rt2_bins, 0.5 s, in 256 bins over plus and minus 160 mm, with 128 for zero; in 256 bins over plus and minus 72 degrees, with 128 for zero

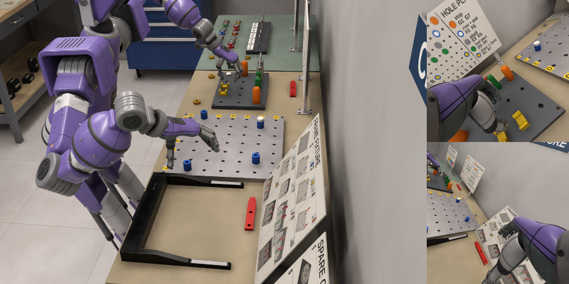R 388 -383 244, 14 10 -98, 81 56 17, 96, tips 15 -12 123, 21 106 124, 4 106 125, -13 107 122. L 380 416 69, 0 0 -100, -99 13 0, 43, tips 15 -18 124, 24 -76 125, 6 -76 125, -10 -40 66. Base. Camera 626 -1335 924, -15 82 -55, 99 15 -6

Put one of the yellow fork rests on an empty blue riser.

0 128 128 128 128 128 128 0 128 128 128 128 128 128 128 128 128 128 128 128 112 157 109 128 128 139 141 128 128 128 128 128 128 128 128 128 128 128 128 128 128 128
